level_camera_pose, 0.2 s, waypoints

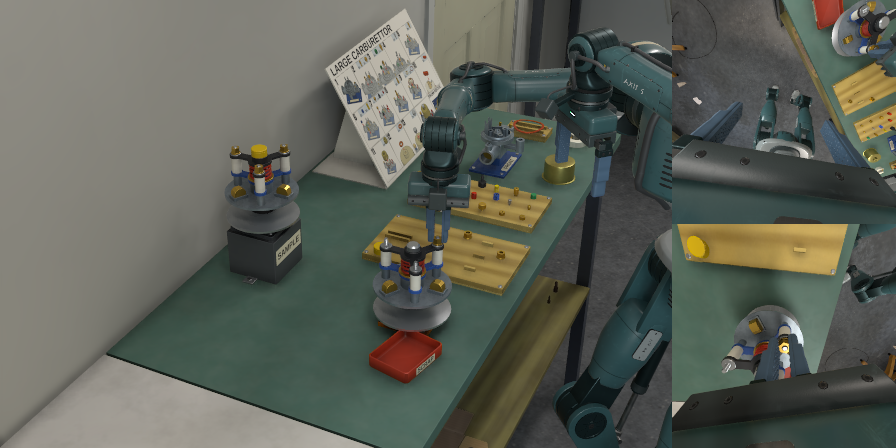R 170 1029 1651, 0 100 -1, 99 -1 -16, 14. L 378 805 1477, 0 100 0, -29 0 96, 110. Base. Camera 1198, -1 52 85, 100 2 0
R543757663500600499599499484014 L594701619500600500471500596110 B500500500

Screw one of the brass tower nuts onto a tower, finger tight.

R543758663500600500578500437008
